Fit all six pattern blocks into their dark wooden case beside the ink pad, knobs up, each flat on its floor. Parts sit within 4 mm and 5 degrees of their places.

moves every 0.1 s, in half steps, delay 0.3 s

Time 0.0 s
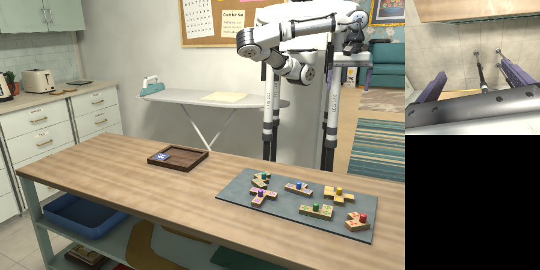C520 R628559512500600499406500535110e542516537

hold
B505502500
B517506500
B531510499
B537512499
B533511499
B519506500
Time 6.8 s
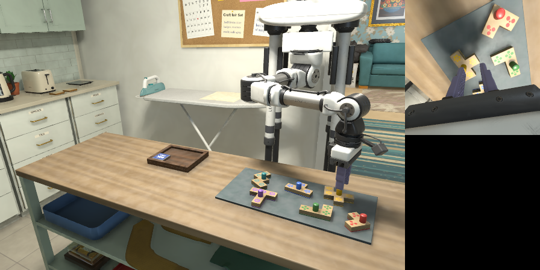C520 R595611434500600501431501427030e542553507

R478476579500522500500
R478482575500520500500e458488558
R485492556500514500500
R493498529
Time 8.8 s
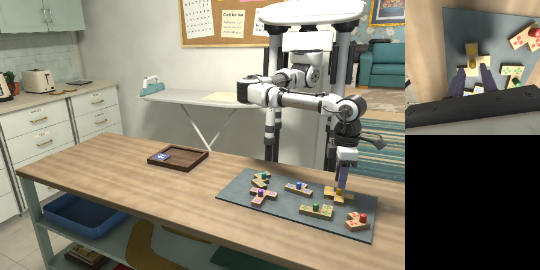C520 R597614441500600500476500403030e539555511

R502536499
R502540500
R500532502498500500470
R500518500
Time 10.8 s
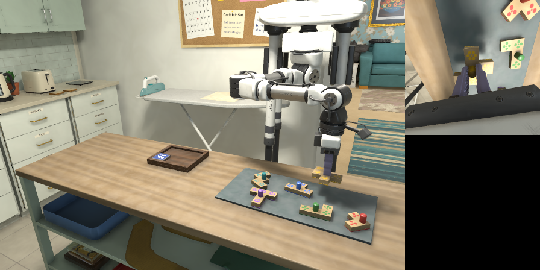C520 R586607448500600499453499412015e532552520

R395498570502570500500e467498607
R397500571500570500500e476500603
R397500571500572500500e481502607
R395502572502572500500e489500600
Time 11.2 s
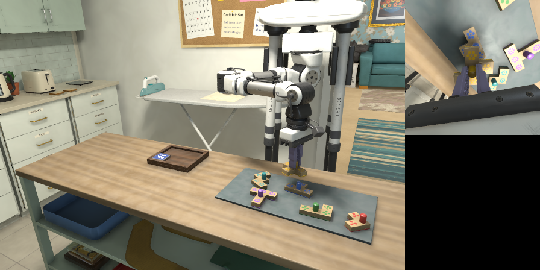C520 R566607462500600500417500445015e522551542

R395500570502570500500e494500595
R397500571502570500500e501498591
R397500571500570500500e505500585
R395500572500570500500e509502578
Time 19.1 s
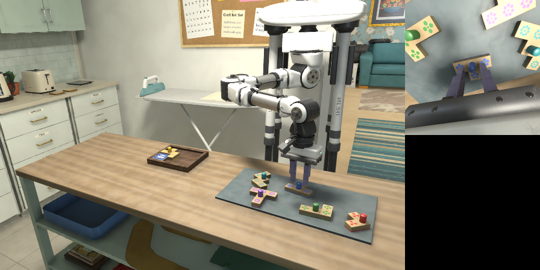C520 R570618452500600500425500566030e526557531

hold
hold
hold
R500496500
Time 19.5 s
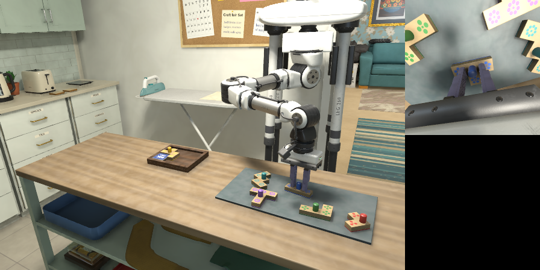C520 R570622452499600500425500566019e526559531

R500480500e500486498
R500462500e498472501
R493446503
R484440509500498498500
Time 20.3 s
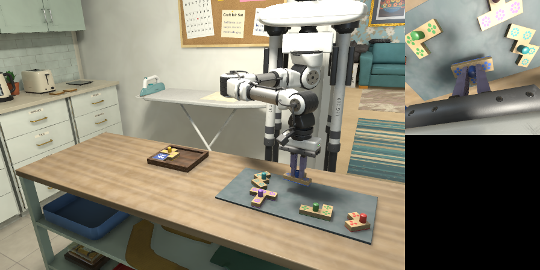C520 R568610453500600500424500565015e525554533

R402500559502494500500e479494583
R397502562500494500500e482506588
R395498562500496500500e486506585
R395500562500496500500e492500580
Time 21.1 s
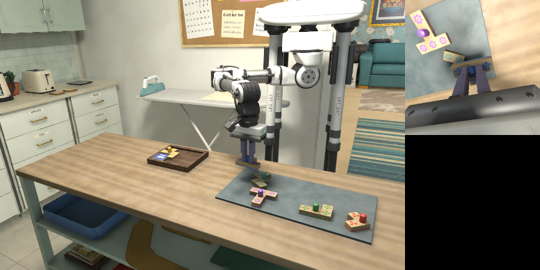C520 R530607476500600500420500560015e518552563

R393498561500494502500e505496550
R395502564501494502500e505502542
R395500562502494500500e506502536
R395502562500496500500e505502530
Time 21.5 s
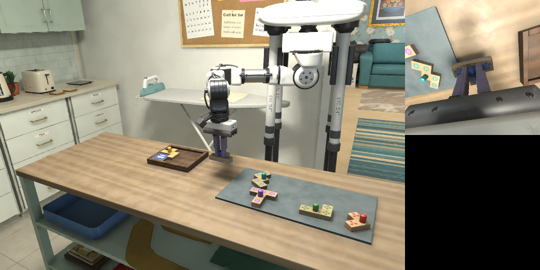C520 R508606488500600500418501557015e518552577

R395508564500494500500e505502524
R397506562500494502500e501500513
R409506555e502500509
R424508546500496502500e498504500
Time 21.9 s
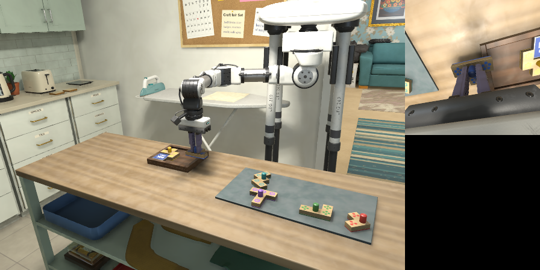C520 R486607501501600500415501553015e519553585

R445508532e499506498
R465508519e499504496
R484504509e497500495
hold
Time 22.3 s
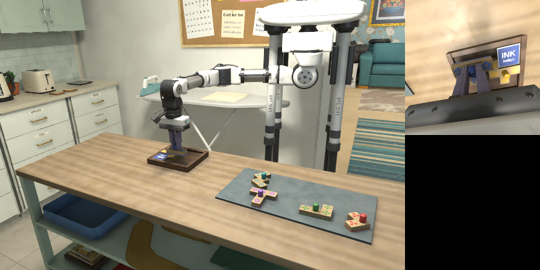C520 R469608511500600500414500550015e519553587

hold
hold
R502518499
R504534499
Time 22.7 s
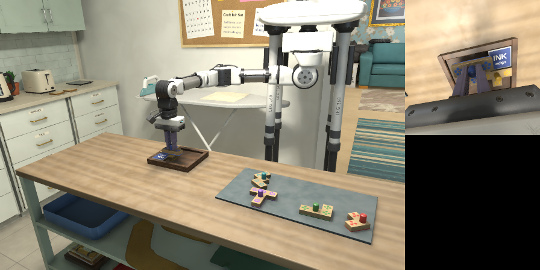C520 R464609514500600500413500550015e519554586

R504542499
R502536499
R500528500
R498520501
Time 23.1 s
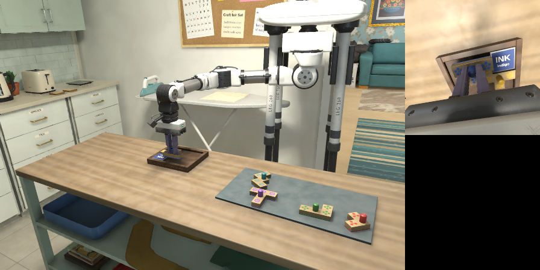C520 R465613514500600500413500550015e519556586

R498514501
R498512501
R500506500
hold
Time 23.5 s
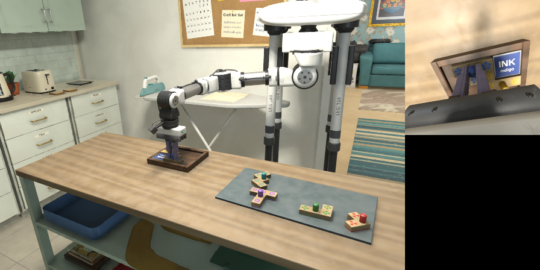C520 R465619514500600500413500550015e519559586

hold
R500502500502498499510
hold
R500502500500500500500
hold
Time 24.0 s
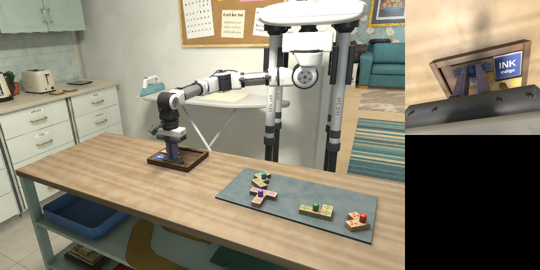C520 R464620514500600500413500550015e519560586

hold
hold
R500496500
R500478500e498480500
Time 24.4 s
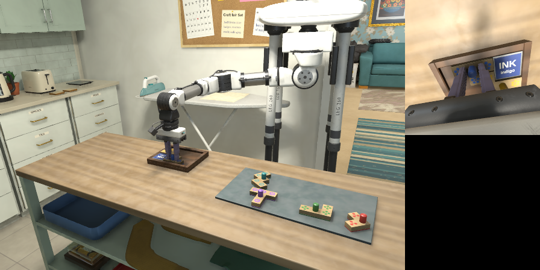C520 R464620514500600500413500549025e519560586

R500460498
R505454495
R515462489500502500505
R528476478500504500500
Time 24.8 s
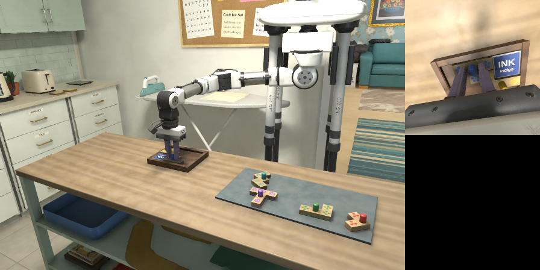C520 R464618514500600500413500549025e519559586

R544486463500506500500
R564494447500506500500e497494487
R579500436500508500500e496494481
R588500430500510498500e496496474
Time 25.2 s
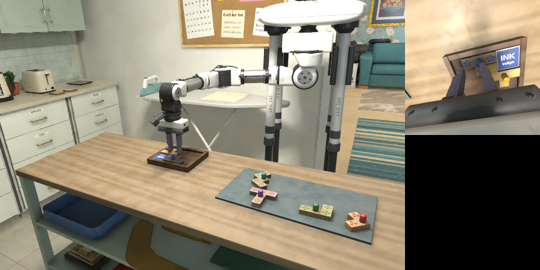C520 R469611510500600500414500551030e519555586

R591500427500510498500
R593500425500510500500
R593500425500510500500e496500456
R593500425500512500500e496496446
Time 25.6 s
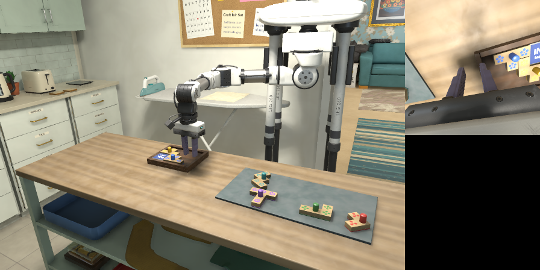C520 R483610499500600500417500556030e518554582

R592500423500512500500e498498438
R594502423500510498500e500502436
R593500425499510498500
R593500425498510500500
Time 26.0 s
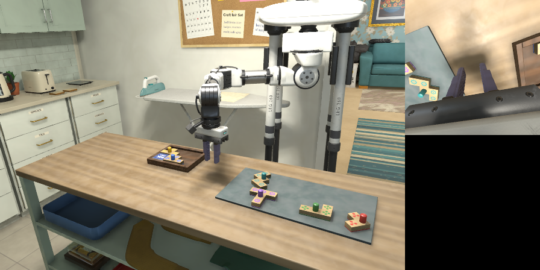C520 R503610484499600500422499562030e517554572

R593500425500510500500e510500420
R591500425500510500500e513494417
R591500425500510500500e519496416
R593500425500510500500e526504414
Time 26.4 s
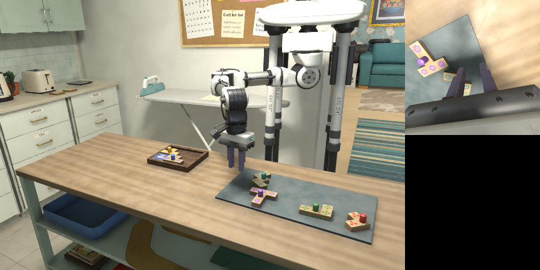C520 R525610466500600500427500568030e518555558

R594500423500510500500e531502411
R594500423498510500500e535498412
R593500425498510500500e541498413
R591500425500512500500e549500413
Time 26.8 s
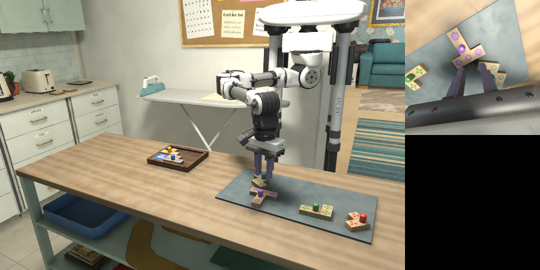C520 R544610450500600501432499574030e522554540

R591500425500512500500e555500412
R593502425498510501500e561500416
R593502425498510501500e566500419
R592504423498510500500e574500419
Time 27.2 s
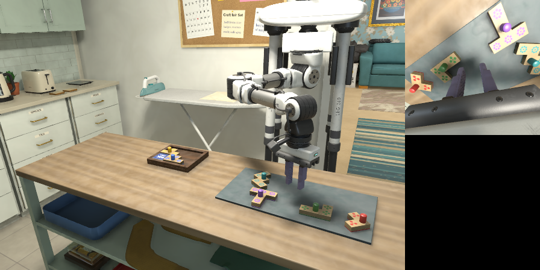C520 R562610437500600501438499578030e531554521

R591506425500510500500
R581510435500508500500
R568510446498508501500
R546508461
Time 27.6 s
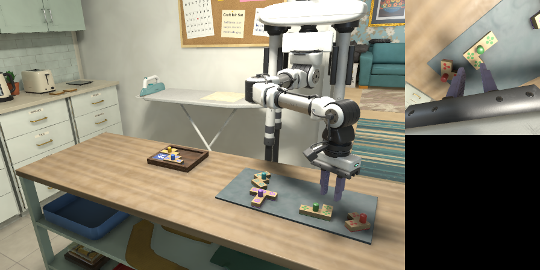C520 R584611419500600501445500583030e546554504

R531506474498504500500
R513504487
hold
hold
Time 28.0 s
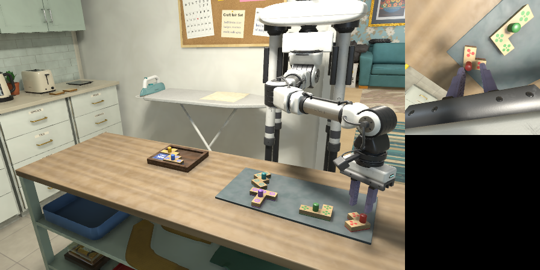C520 R597613409500600500449499586030e561555493

hold
R502520500
R504540501500498500500e502514499
R504546501e502516500
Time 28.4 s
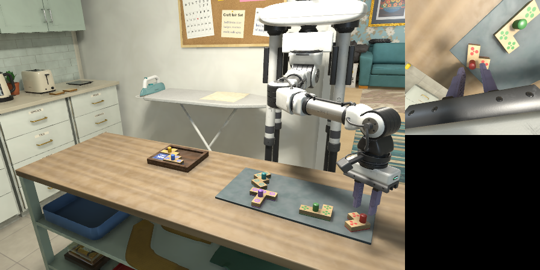C520 R598613408500600500450500586030e563556491

R502534500500500502470
R500518500
R500506500500500500500
hold
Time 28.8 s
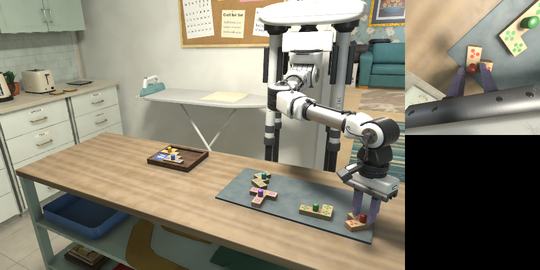C520 R598620408500600500449500586030e563558491

hold
hold
R500496500
R500480500
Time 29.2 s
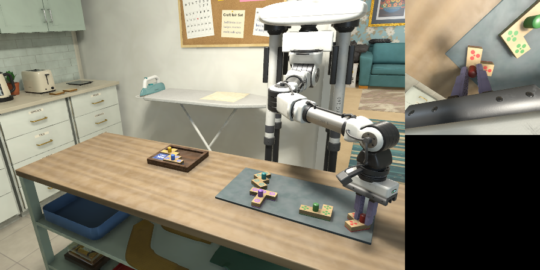C520 R598622408500600500449500586015e563559491

R500460502
R495446505500498500500
R487440511500494500500
R473448527500486500500e462472522
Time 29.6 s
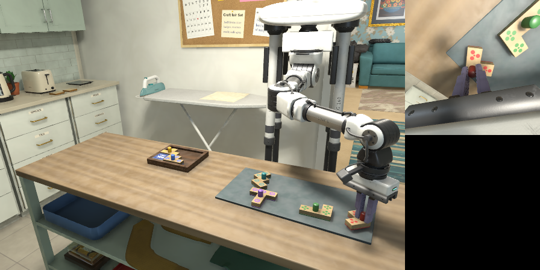C520 R598619408500600500449500586015e563559491

R459464544500478500500
R443482561500470498500
R430494572502466499500
R422500580502462499500
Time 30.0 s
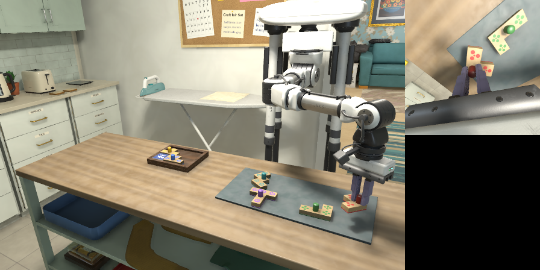C520 R594608412499600500443500582015e559554494

R418500586502458500500
R416500589502456500500
R416500589502456499500
R416502589502456499500
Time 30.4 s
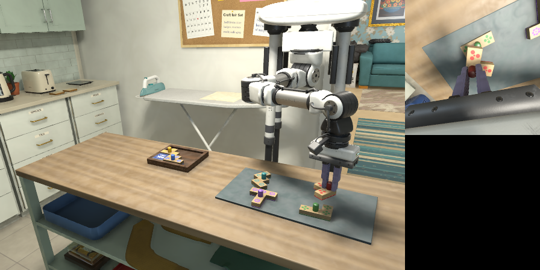C520 R579607427500600499424500565015e543554507

R416502587500456498500
R416500587500458500500e454474602
R416500587502458500500e459470604
R416498589502458500500e470486604
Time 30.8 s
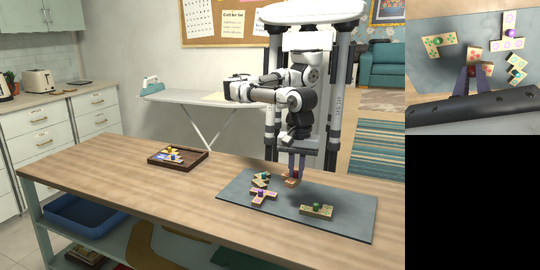C520 R562607446500600500408500538015e529556526

R416500587500456498500e474504603
R416500587500456498500e482502603
R416500587500458500500e489502598
R416500587500458500500e496502596
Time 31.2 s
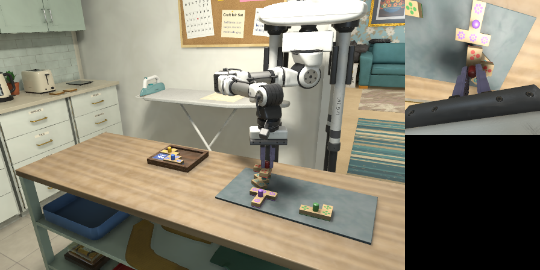C520 R544607464500600499400500508015e520553548

R416500587502456500500e501500593
R416500587502456500500e506498590
R416500587500456500500
R416500587500458500500
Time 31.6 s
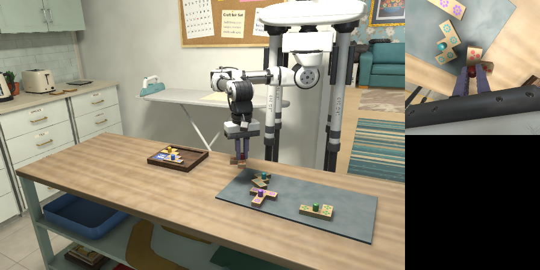C520 R526607482500600499403500477015e517554570

R416500587500458500500e516500573
R416500587500456500500e519496570
R416500587500456500500e518496562
R416500587500456500500
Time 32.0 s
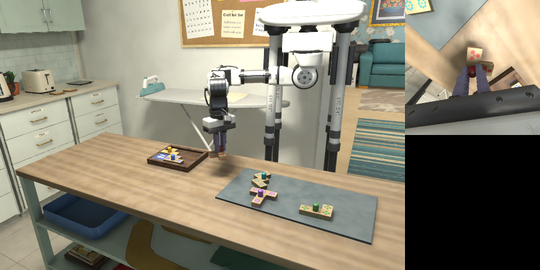C520 R508607500500600500414500448015e519555588

R416500587500456502500
R416500587500456502500e517496543
R416502587500458500500
R416504587500458500500
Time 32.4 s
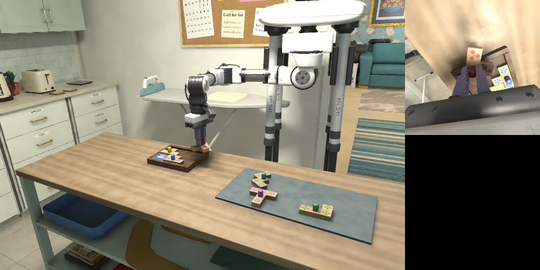C520 R491607518501600500435500424015e523555601

R418508586500458500500e510500521
R427510575500462502500e507498512
R438508564500468502500e501500504
R457508545501476502500e501500502
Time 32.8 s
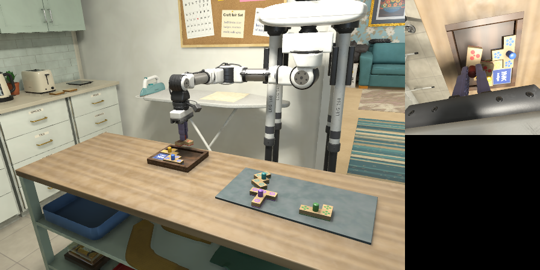C520 R475607534501600500457500410015e526555608

R473508529501484502500
R487504513
R495502503500498500500
hold
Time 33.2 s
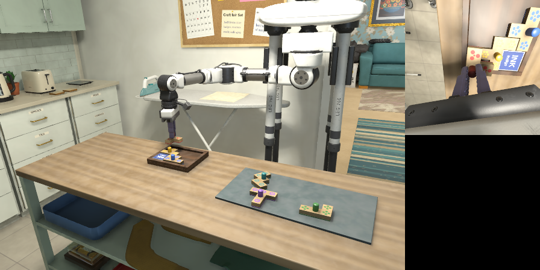C520 R461609548500600500481500402015e527555610

hold
R498514500
R496530499500498500500
R499540498
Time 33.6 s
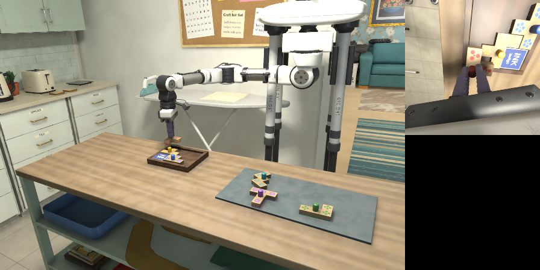C520 R460610549500600500483500401015e527555610

R500536498
R500528500
R500522500
R500516500
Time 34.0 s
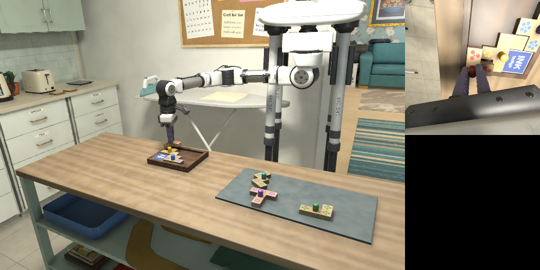C520 R460616549500600500484500401015e527558609

R500510500
hold
hold
hold
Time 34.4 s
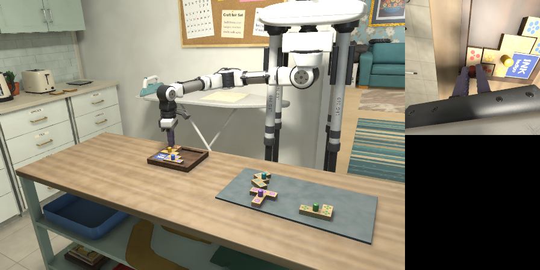C520 R460620549500600500484500401015e527561609

R500500500500500500510
hold
hold
hold
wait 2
